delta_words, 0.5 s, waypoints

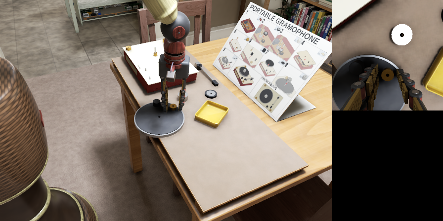R 25 592 723, 0 100 0, 99 0 -10, 37. Base. Camera 658, 0 65 76, 100 0 0

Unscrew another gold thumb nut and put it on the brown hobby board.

R left 4 up 32 away 9 cw 5 B500500500
